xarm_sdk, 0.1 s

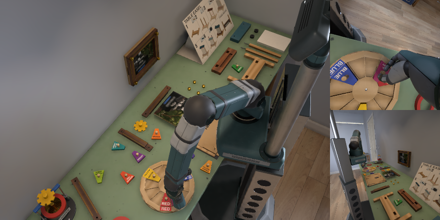R 284 318 47, 40 -45 -80, -54 59 -60, 0, tips 19 39 123, 18 60 109, 6 44 74. Base. Camera 127 846 1424, 19 -57 -80, -96 -27 -3
arm.set_servo_cartesian([283.5, 318.2, 46.9, -143.0, -0.1, -137.9])
arm.set_gripper_position(0)
arm.move_thumb(18.7, 38.7, 123.5)
arm.move_index(17.9, 60.1, 109.1)
arm.move_middle(6.2, 43.7, 74.1)
base.move(0.0, 0.0, 0.0)

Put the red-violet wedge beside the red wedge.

arm.set_servo_cartesian([283.6, 318.5, 41.7, -143.0, 0.0, -137.5])
arm.move_thumb(19.5, 44.9, 121.3)
arm.move_index(18.0, 57.1, 107.7)
base.move(0.1, 0.0, 0.0)
